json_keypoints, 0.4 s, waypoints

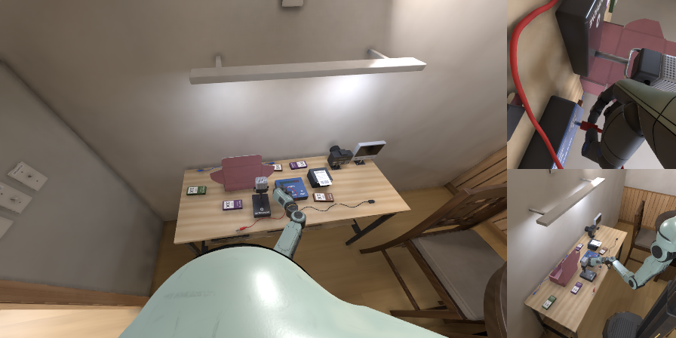R 619 -305 78, 73 -56 -40, 62 79 4, 0, tips 21 42 129, 27 68 132, 8 54 77, -14 52 68. Base. Camera 105 -14 947, 63 -12 -77, -19 -98 0
{"arm": {"points": [531.7, -238.6, 125.3, 613.0, -313.4, 77.3, 625.6, -297.5, 78.0], "thumb": [21.1, 41.9, 128.7], "index": [27.3, 68.5, 132.1], "middle": [8.2, 54.2, 76.8], "ring": [-13.7, 51.7, 68.0]}, "base": [0.0, 0.0, 0.000]}

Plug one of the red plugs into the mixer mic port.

{"arm": {"points": [530.4, -238.2, 107.6, 611.4, -313.1, 59.3, 623.9, -297.2, 59.9], "thumb": [25.5, 65.2, 115.4], "index": [29.3, 44.4, 114.9], "middle": [8.2, 54.2, 75.9], "ring": [-13.7, 51.6, 67.3]}, "base": [-0.2, 0.0, 0.000]}
